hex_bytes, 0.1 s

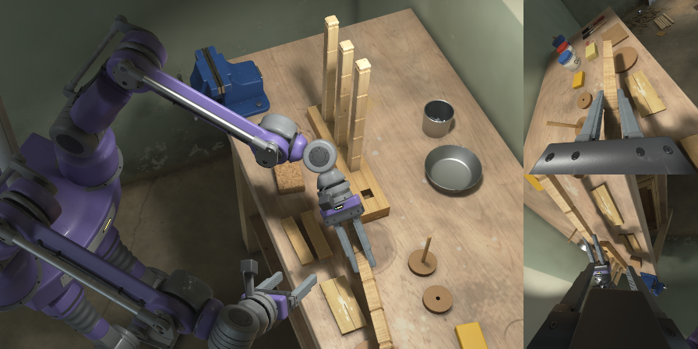R 7 1253 647, 43 58 70, -90 34 27, 60. L 150 1349 729, 35 57 -75, -91 39 -13, 23. Camera 1451, -4 81 58, 100 4 0

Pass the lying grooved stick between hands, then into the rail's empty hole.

82B76E8C67F080172340083082071A8017DA8DDFFF
